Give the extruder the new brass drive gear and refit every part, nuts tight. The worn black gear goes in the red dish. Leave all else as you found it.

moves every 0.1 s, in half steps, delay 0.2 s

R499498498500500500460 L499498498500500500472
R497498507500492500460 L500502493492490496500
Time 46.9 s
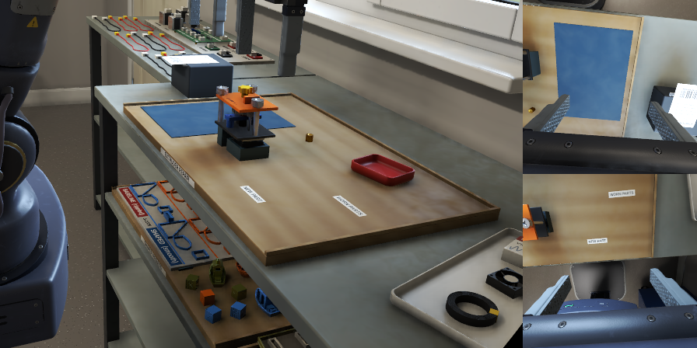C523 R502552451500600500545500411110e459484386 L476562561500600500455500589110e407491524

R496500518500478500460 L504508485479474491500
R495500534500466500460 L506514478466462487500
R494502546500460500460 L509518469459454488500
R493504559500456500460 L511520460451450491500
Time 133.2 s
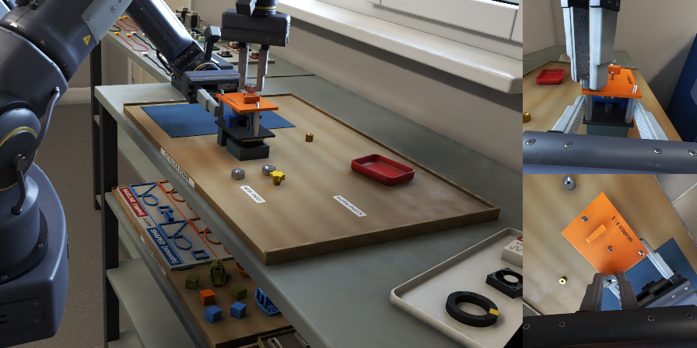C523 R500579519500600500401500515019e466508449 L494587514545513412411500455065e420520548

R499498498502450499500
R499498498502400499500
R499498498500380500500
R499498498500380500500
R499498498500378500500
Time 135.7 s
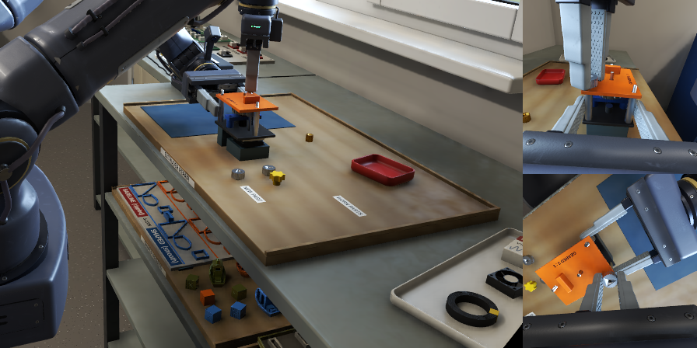C523 R500578519500600500479500598019e485520441 L494587514545513412411500455065e420520548

R500498497500386500510
R500498497500426500507
hold
hold
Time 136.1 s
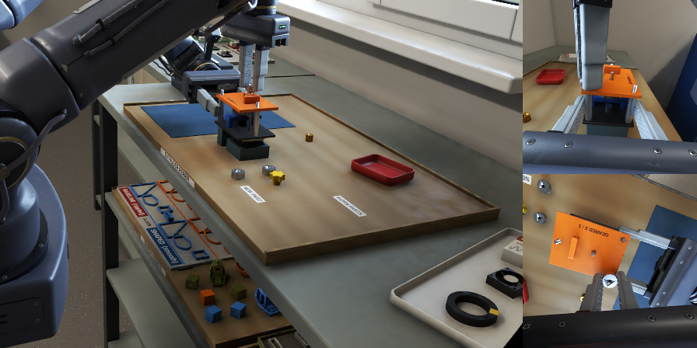C523 R500578519500600500418500557019e487522441 L494587514545513412411500455065e420520548

hold
hold
hold
hold
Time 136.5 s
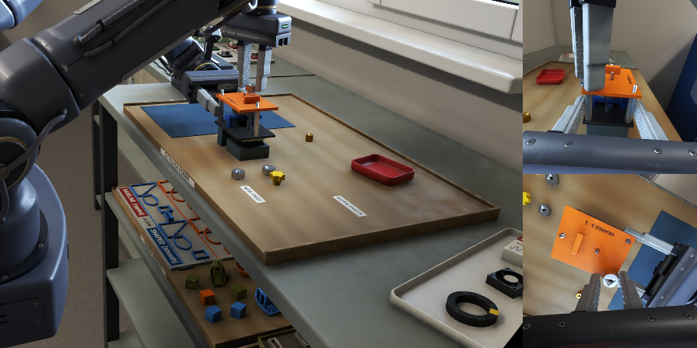C523 R500578519500600500417500556026e487522441 L494587514545513412411500455065e420520548

R499500498502548499500
R499500498502598499500
R498498497500620500500
R498498497500624500500
R500498497500622500500e492494503
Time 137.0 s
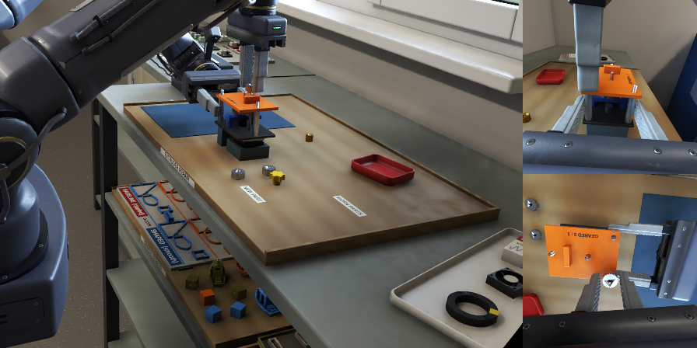C523 R500579519500600500450500587026e486521441 L494587514545513412411500455065e420520548

R500498497500622500500
R499498498500622500500
R499498498500620500500
R499498498500622500500
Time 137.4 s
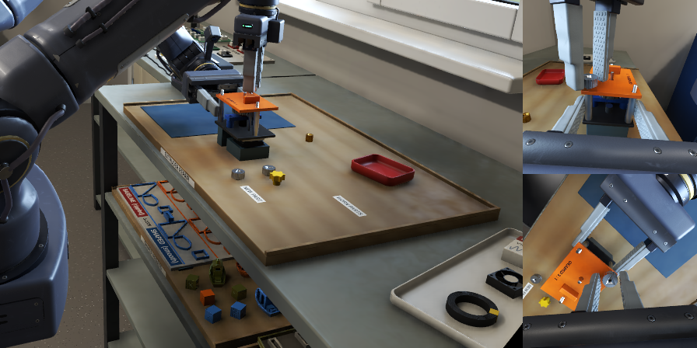C523 R500578519500600500537500593026e484518442 L494587514545513412411500455065e420520548

R498498497500620500500
R499498496500620500500e490494503
R500498497500622500500
R499498498500622500500
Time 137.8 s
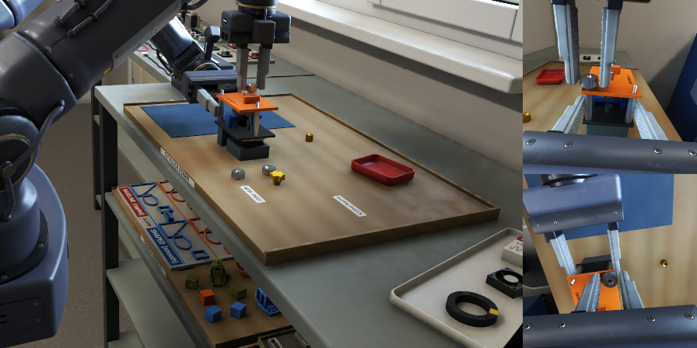C523 R500578519500600500596500529026e481515443 L494587514545513412411500455065e420520548

R499498498500622500500
R499500496500620500500
R499498498500622500500
R499498498500622500500e489494505
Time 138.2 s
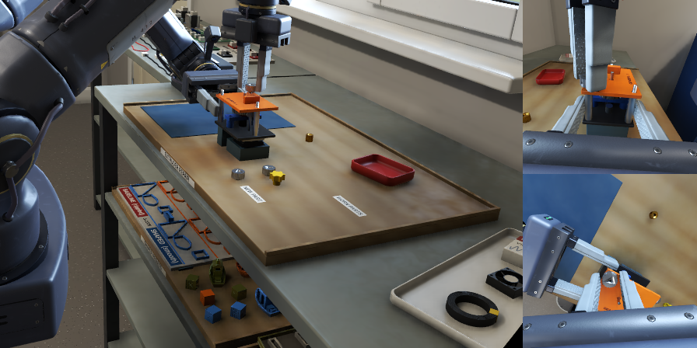C523 R500578519500600500582500443026e478513444 L494587514545513412411500455065e420520548

R499498498500620500500
R499498496500620500500
R499498496500620500500
R499498498500620500500
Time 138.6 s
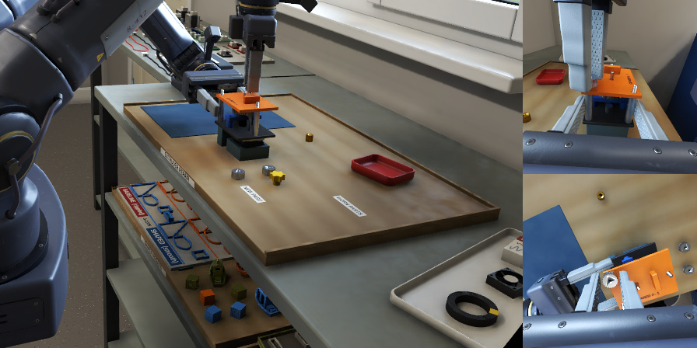C523 R500578519500600500506500400026e475511445 L494587514545513412411500455065e420520548

R499500498500622500500
R499500498500622500500
R500498497499622498500
R500498497499620498500e485500506
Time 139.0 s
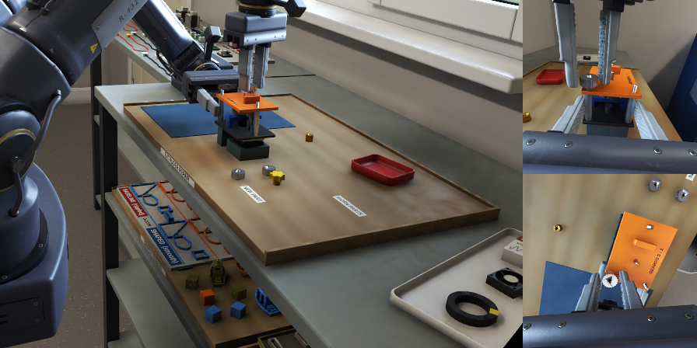C523 R500579519499600500426500433026e470510447 L494587514545513412411500455065e420520548

R498498497502614499474
R499498496502570499500
R499498498500526500500
hold
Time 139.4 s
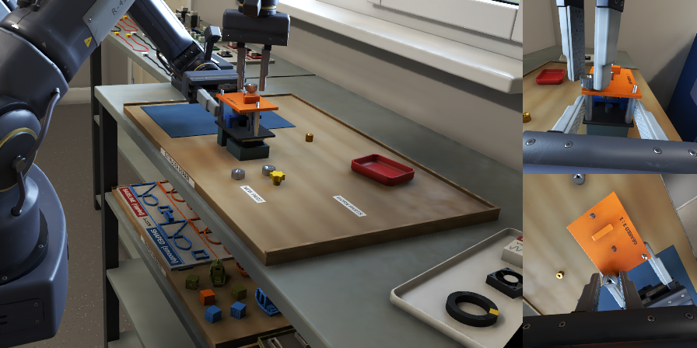C523 R500578518500600500400500510026e467508448 L494587514545513412411500455065e420520548

hold
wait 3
R499500498500450500500
R499500498500400500500
R499500498500380500500
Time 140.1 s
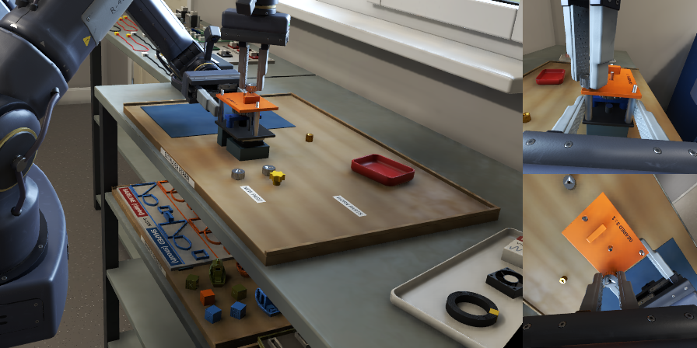C523 R500578519500600500401500514019e466508448 L494587514545513412411500455065e420520548

R499500498501378502500
R499500498501376502500
R499500498500378500500
R499500498500380500500
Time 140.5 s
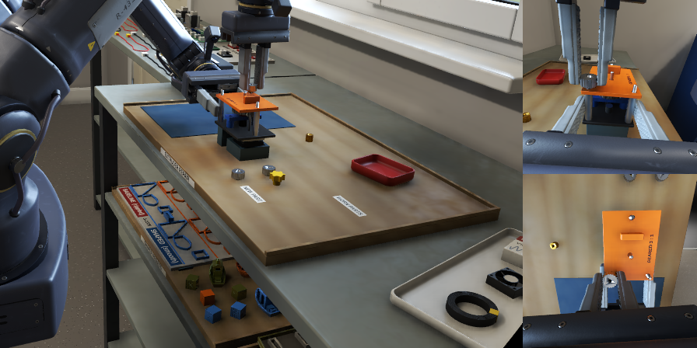C523 R500578519500600500421500439019e469509447 L494587514545513412411500455065e420520548

R499500498500378500500
R498500497500378500500e526514491
R498500497500378500500
R498500497498378501500
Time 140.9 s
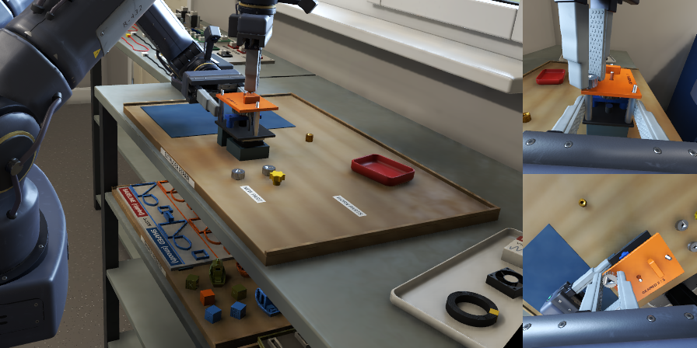C523 R500578519501600500510500400019e474511444 L494587514545513412411500455065e420520548

R498500497498378501500
R498500497500380500500
R499500496500380500500
R499500496498378501500
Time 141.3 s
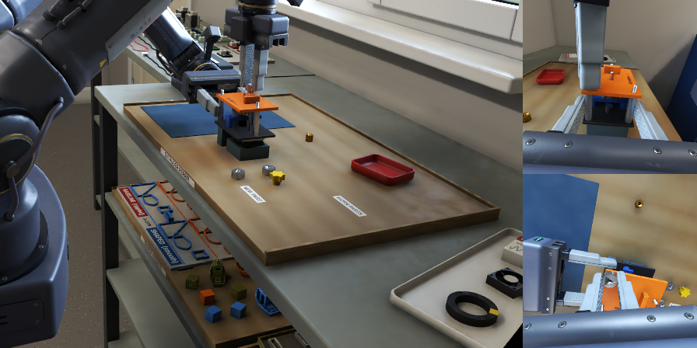C523 R500578519500600500578500437019e477513444 L494587514545513412411500455065e420520548

R499500496500380500500
R499500496500380500500
R499500496500380500500
R500500497500378500500e519520499
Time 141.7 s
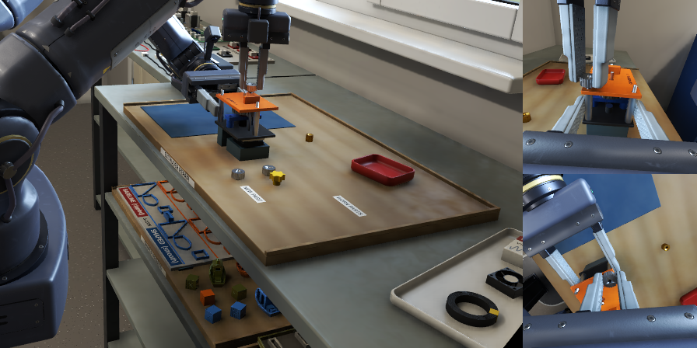C523 R500578519500600501595500532019e481515442 L494587514545513412411500455065e420520548

R500500497500378500500
R500500497500380500500
R500500497500378500500
R500500497500378500500
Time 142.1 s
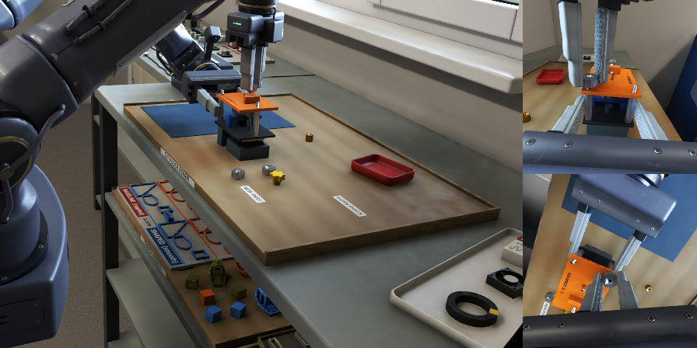C523 R500578519500600500545500589019e483518442 L494587514545513412411500455065e420520548

R500500497502378499500
R499500498502378499500
R500498497500388500500e513518501
R499496498500430500500
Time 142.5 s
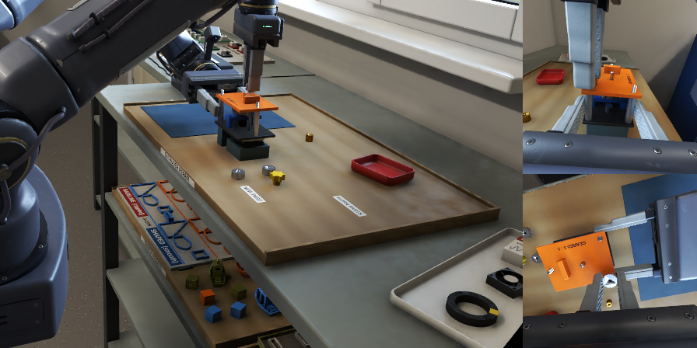C523 R500578519500600500457500591019e485520441 L494587514545513412411500455065e420520548

R499494498500474500500
R499494498
hold
hold
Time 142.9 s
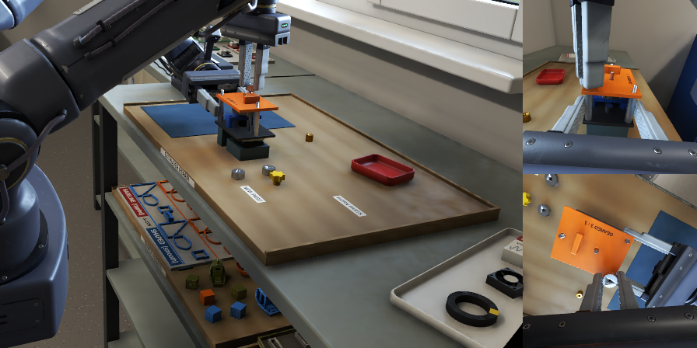C523 R500578519500600500417500556019e487522441 L494587514545513412411500455065e420520548

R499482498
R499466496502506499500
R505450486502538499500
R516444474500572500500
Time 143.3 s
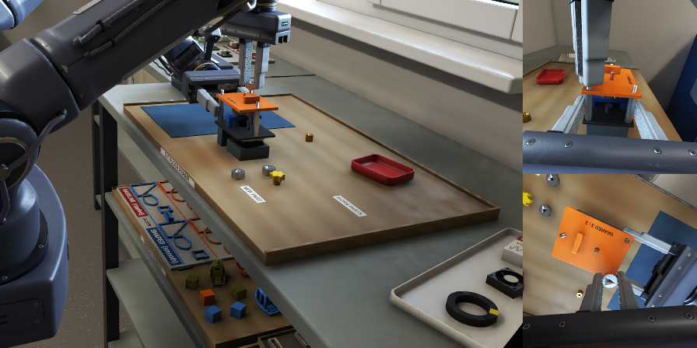C523 R500576519500600499417500556019e487522442 L494587514545513412411500455065e420520548

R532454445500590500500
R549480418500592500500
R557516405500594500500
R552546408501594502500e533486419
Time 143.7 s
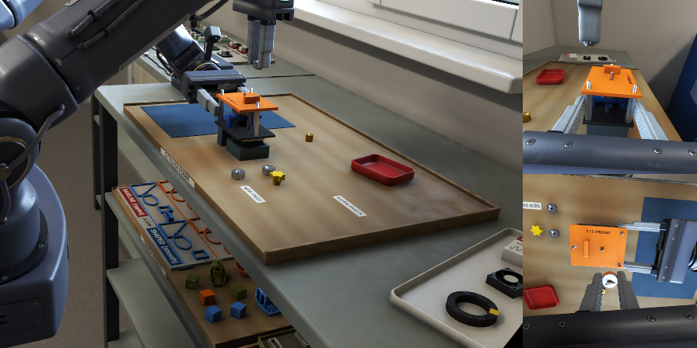C523 R503566513500600500449500586020e486515437 L494587514545513412411500455065e420520548

R544572421500594500500e528498433
R538588436500592500500
R526598451500592500500
R520602463500594500500
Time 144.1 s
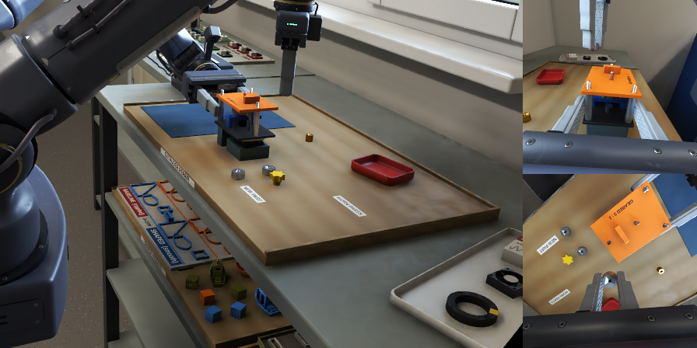C523 R516577493500600500524500597019e493511417 L494587514545513412411500455065e420520548

R510586480500594500500
R503568490500590500500
R500540497500556500500
R500522497
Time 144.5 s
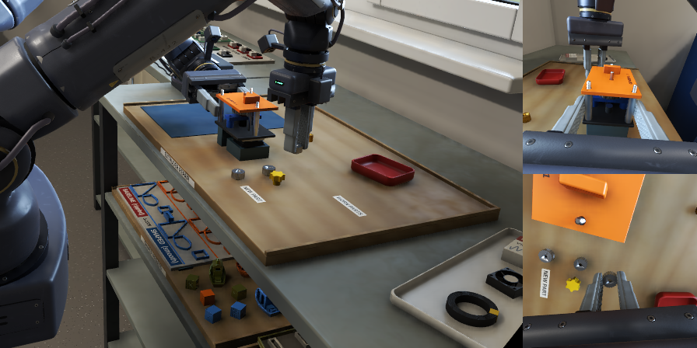C523 R519596487500600500575500566019e494513416 L494587514545513412411500455065e420520548

R499508498
R499502498500500500500
hold
hold
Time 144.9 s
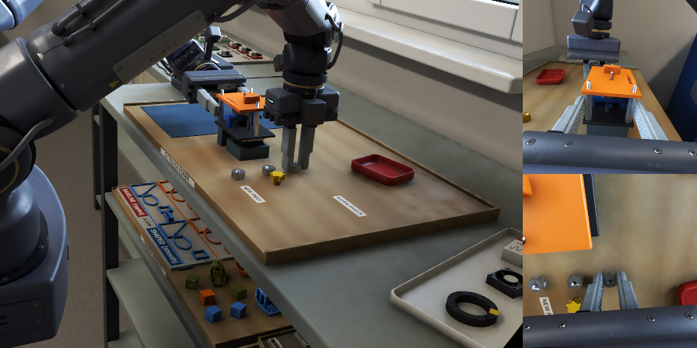C523 R520602486500600500589500546019e494514418 L494587514545513412411500455065e420520548

R499500498500500500510
R499500498500500500508
hold
hold
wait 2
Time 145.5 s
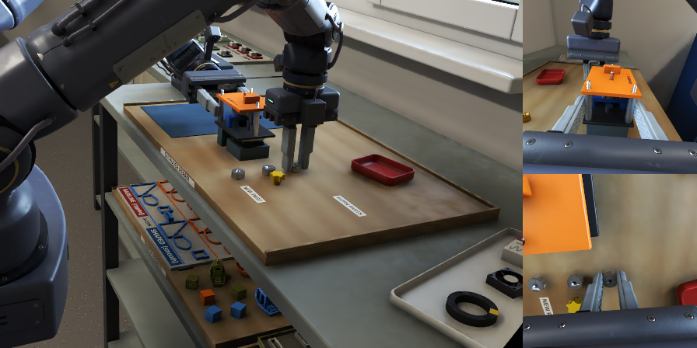C523 R520602486500600500589500545026e494514418 L494587514545513412411500455065e420520548

R499490498
R499476498
R497450502502524499500
R494418505502566499500
R482396513500596500489
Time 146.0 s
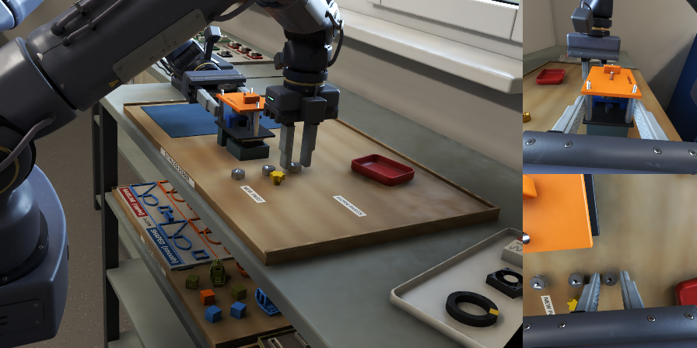C523 R520600486500600500589500545027e494513417 L494587514545513412411500455065e420520548

R466394525498602501500e457462519
R444410543500606500500e456468532
R428446557500606500500
R429480556500604500500
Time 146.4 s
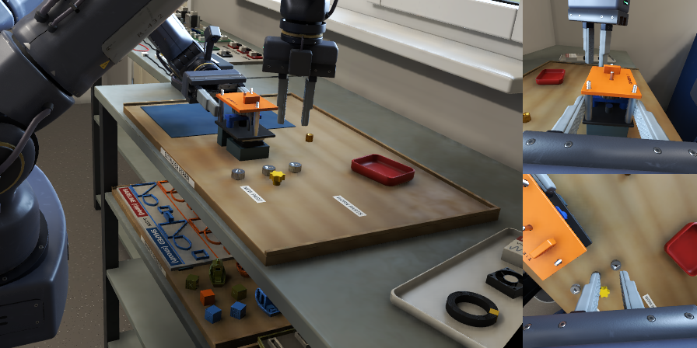C523 R514578491500600500597500477027e483503421 L494587514545513412411500455065e420520548

R441500548500608500500
R464508526500582500500
R484506509501542502500
hold
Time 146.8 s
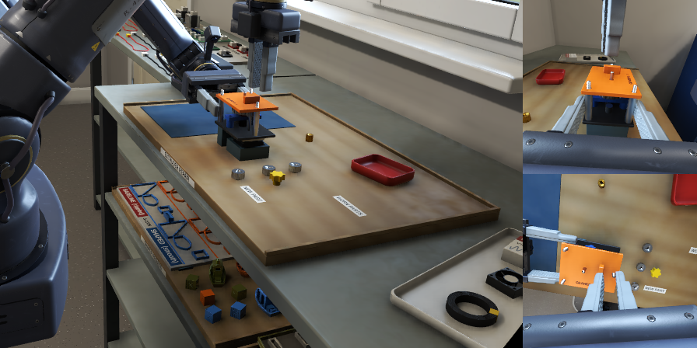C523 R502573501500600500561500421016e476500428 L494587514545513412411500455065e420520548

hold
hold
R499510498
R499520498
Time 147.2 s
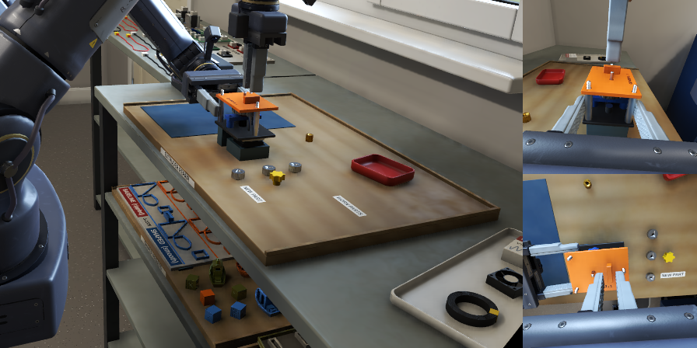C523 R500574503500600500545500411016e475500430 L494587514545513412411500455065e420520548

R499524498
R500518497
R499512496
hold
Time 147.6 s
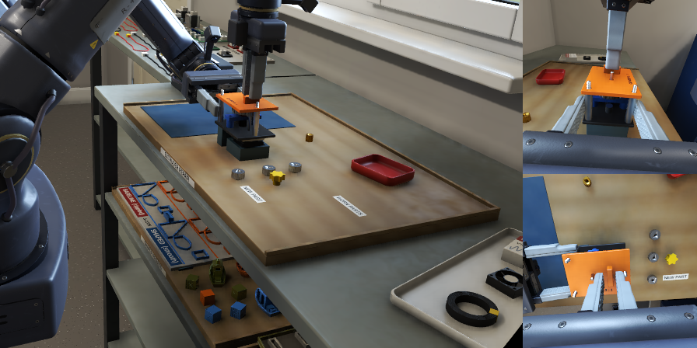C523 R500578503500600500546500411016e475501430 L494587514545513412411500455065e420520548

R499500498
hold
R499500498500500500484
hold
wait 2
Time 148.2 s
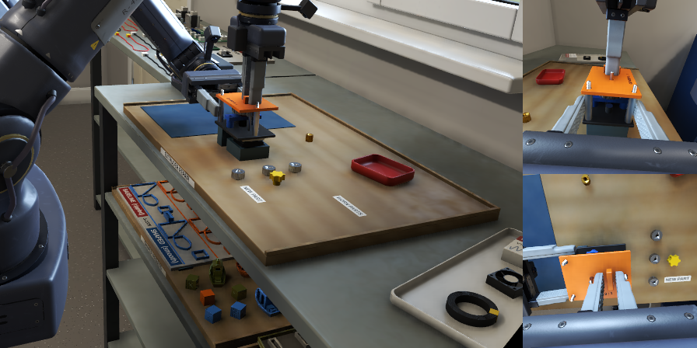C523 R500580503500600500546500411016e476501430 L494587514545513412411500455065e420520548

hold
hold
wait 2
R499490498
R499480498
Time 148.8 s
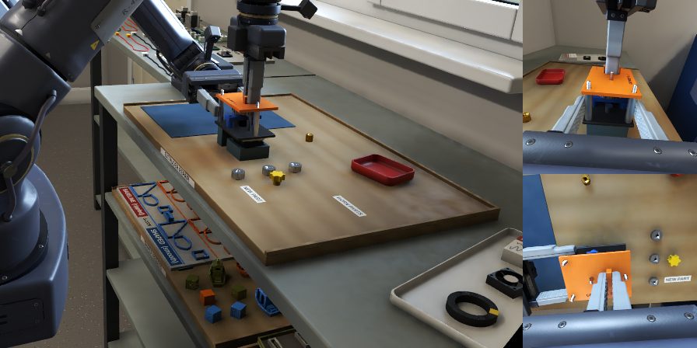C523 R500580503500600500546500411007e476501430 L494587514545513412411500455065e420520548

R499468498
R498460497
R498444497
R495430494
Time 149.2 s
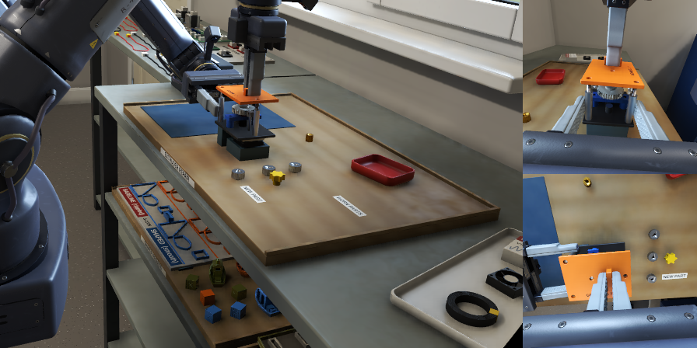C523 R500575503500600500545500411007e475501430 L494587514545513412411500455065e420520548

R482416481
R465416469
R447466454
R439534446
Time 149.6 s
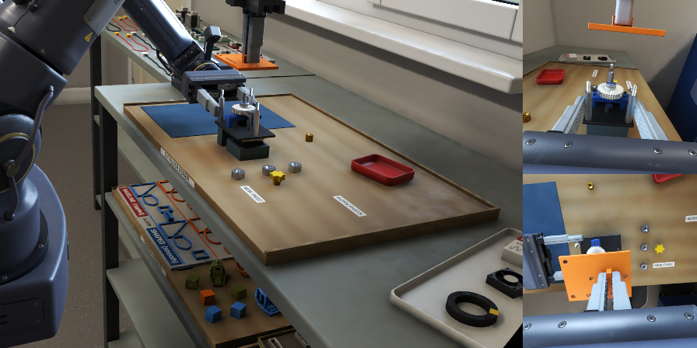C523 R497560500500600500545500411007e472497427 L494587514545513412411500455065e420520548

R446582450
R461600464500502500500e507498483
R474608477
R481604484
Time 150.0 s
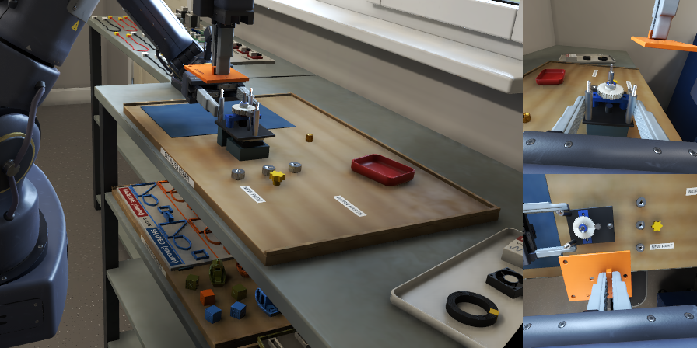C523 R486568490500600500545500411007e467490417 L494587514545513412411500455065e420520548

R490588490
R495566494
R498552497
R499540498
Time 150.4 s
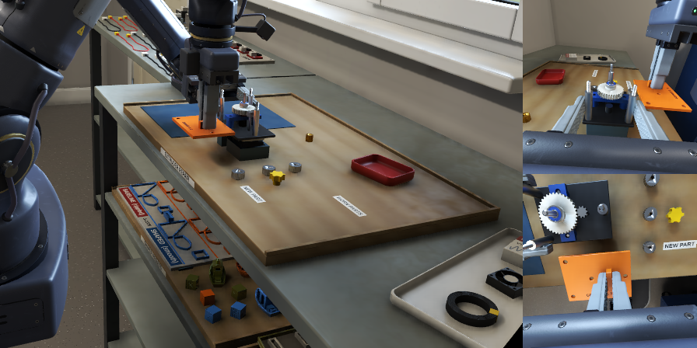C523 R483589488500600500545500411007e470492419 L494587514545513412411500455065e420520548

R499536498
R499532498
R499526498
R500516497
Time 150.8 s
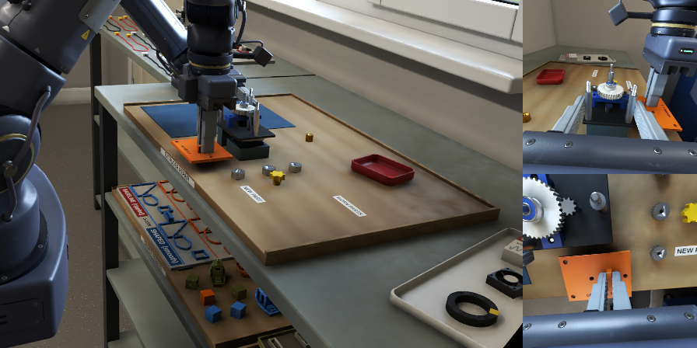C523 R483598488500600500545500411007e472495423 L494587514545513412411500455065e420520548

R500506497
hold
hold
R499500498500500500510
R499500498500500500509
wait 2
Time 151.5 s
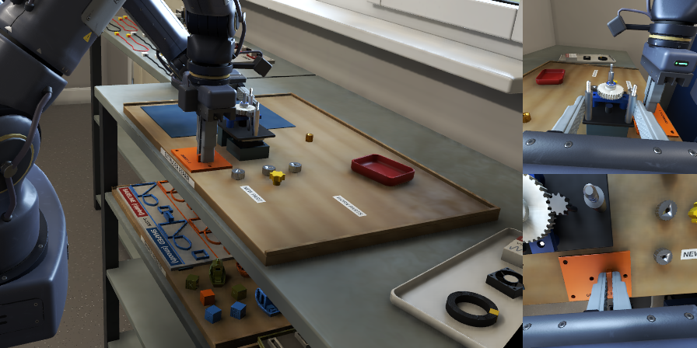C523 R483601488500600500545500411007e473497425 L494587514545513412411500455065e420520548

hold
hold
R499492498
R499482498
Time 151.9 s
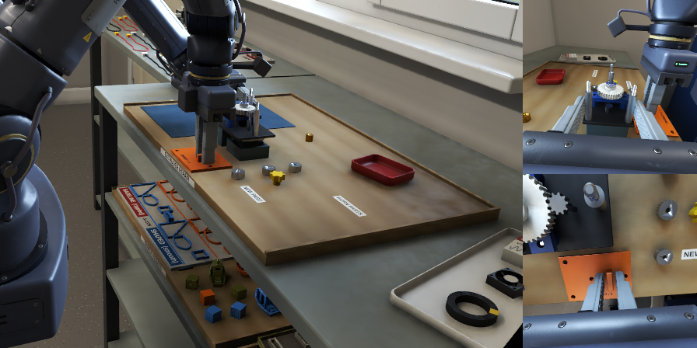C523 R483602488500600500545500411016e473497425 L494587514545513412411500455065e420520548

R499464498
R499448498
R500428500500476500500
R504410505500434500500
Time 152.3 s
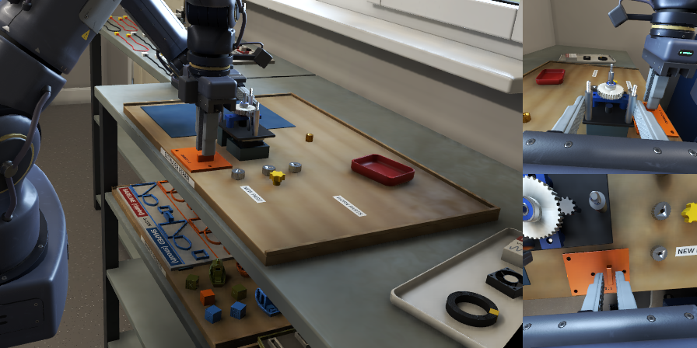C523 R483596488500600500545500411016e472495423 L494587514545513412411500455065e420520548

R515400517500406500532
R528394539500394500500
R543424560500394500500
R556468578500394500500
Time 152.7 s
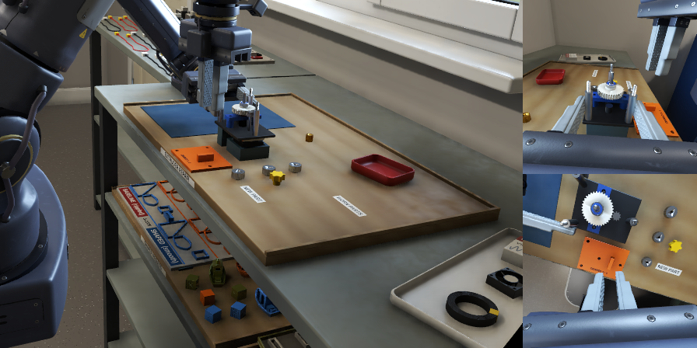C523 R485577491500600500583500444017e472493417 L494587514545513412411500455065e420520548

R553508573500394500500
R536530553500394500500
R521530529502416499500e529546531
R508516511502458499500
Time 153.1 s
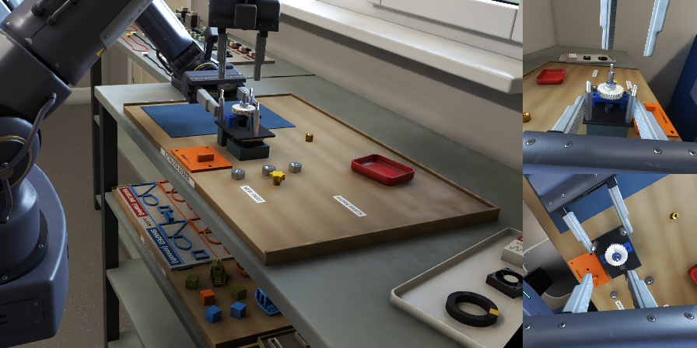C523 R496572507499600500596501528048e481505430 L494587514545513412411500455065e420520548

hold
hold
hold
R500512497
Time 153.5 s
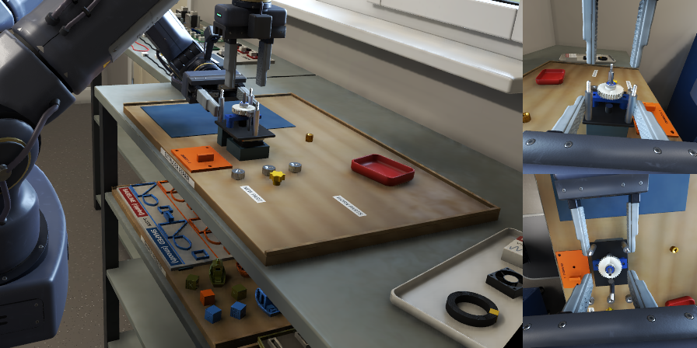C523 R497575508500600500589500546048e483508431 L494587514545513412411500455065e420520548

R500528497
R499540498
R499542498500498500500
R498536497
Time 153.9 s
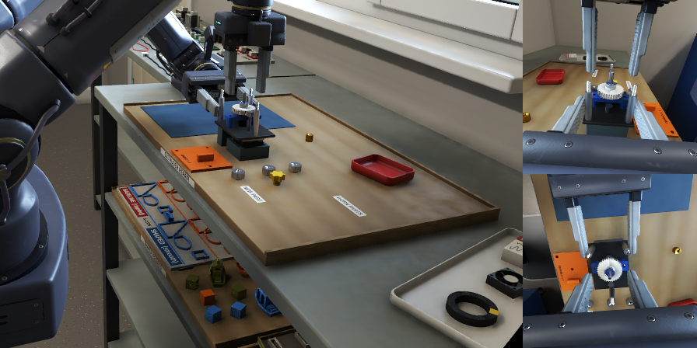C523 R497579508500600500589500545048e483509432 L494587514545513412411500455065e420520548

R499526496
R499514498
hold
R499500498
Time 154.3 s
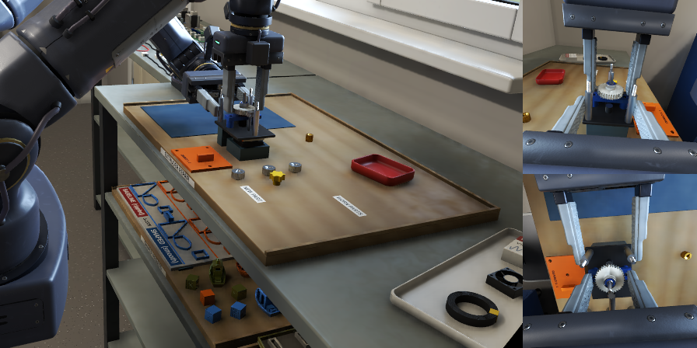C523 R497586508500600500589500546048e485511432 L494587514545513412411500455065e420520548

R499498498500500500460
R500498497500500500460
R499498498500500500460
R499500498502500499461
hold
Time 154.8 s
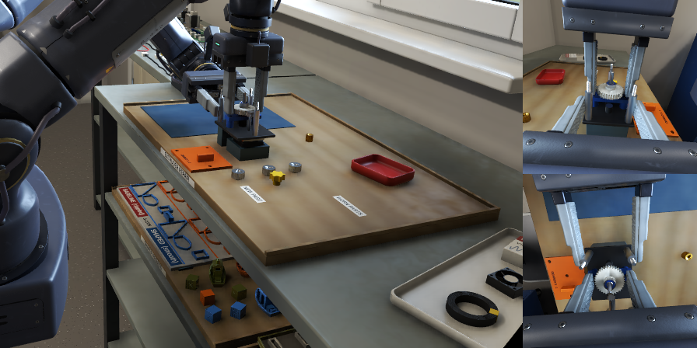C523 R497586508500600500589500546039e485511433 L494587514545513412411500455065e420520548

hold
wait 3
R500492497 L499510498
R499484498 L499516498
R499478498
